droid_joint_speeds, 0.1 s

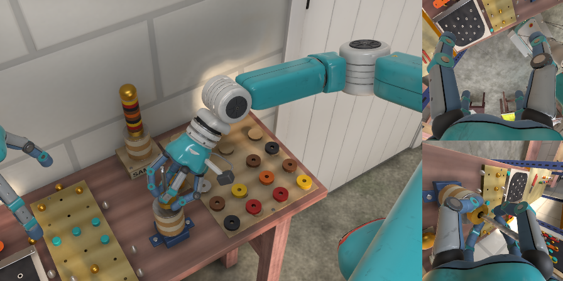R joints 61 36 -57 96 82 -50 27, 488 14 125, 14 73 -67, 78 33 53, 26, tips 0 -29 123, 11 0 116, 0 11 116, -30 0 123. L joints 118 58 -93 75 -60 98 -50, 507 249 374, 0 0 -100, 0 -100 0, 126, tips 0 73 123, 73 0 123, 0 -73 123, -73 0 123. Torso joints 440. Camera 109 336 819, 42 -52 -74, -79 -61 -2

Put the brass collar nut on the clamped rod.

[0.01, -0.02, 0.00, -0.03, 0.00, 0.00, -0.01, 0.81, 0.000, -0.056, 0.015, 0.012, 0.000, 0.001, 0.000, 0.000, 0.000, -0.085, 0.000, 0.030, 0.00, 0.00, 0.00, 0.00, 0.00, 0.00, 0.00, 0.00, 0.000, 0.000, 0.000, 0.000, 0.000, 0.000, 0.000, 0.000, 0.000, 0.000, 0.000, 0.000, 0.000]
